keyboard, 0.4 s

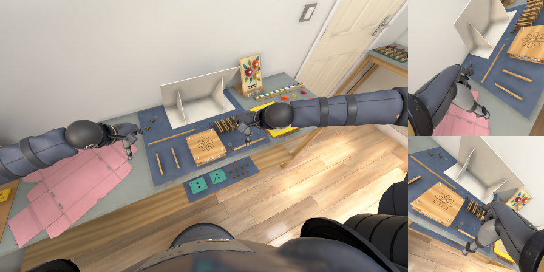R 150 489 379, 0 100 0, -39 0 92, 72, tips 15 -12 123, 15 105 124, 6 44 74, -10 40 66, -22 39 59. L -265 489 325, 0 100 0, -12 0 -99, 72, tips 15 12 123, 16 -106 124, 6 -43 74, -10 -40 66, -21 -39 59. Base. Head -8 53. Camera 679, 0 80 60, 100 0 0

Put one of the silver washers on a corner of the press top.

R> x1 L> x1 B 39 -1 -2.4
